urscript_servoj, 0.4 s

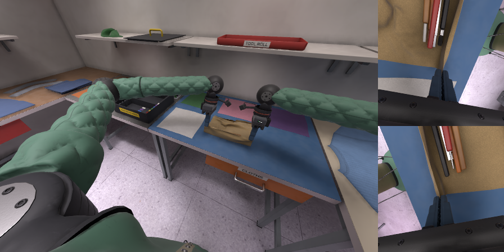R joints 92 37 -95 110 104 -90 -15, 658 -68 822, -26 1 -97, 97 -3 -26, 2. L joints 85 46 -86 112 100 -98 -24, 666 164 824, -26 1 -97, -97 3 26, 2. Torso joints 504. Base. Camera 140 35 1271, 69 31 -66, 41 -91 0
servoj([1.5993, 0.6442, -1.6505, 1.9273, 1.8153, -1.5685, -0.2669]) # right
rq_move(250) # right
servoj([1.4783, 0.7975, -1.4964, 1.9558, 1.7400, -1.7075, -0.4255]) # left
rq_move(250) # left
set_torso([0.504])
set_base([0.000, 0.000, 0.0000])

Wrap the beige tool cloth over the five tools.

servoj([1.5787, 0.6082, -1.6549, 1.7996, 1.9400, -1.6282, -0.3521]) # right
rq_move(242) # right
servoj([1.4674, 0.7472, -1.5037, 1.8288, 1.8439, -1.7790, -0.4824]) # left
rq_move(255) # left
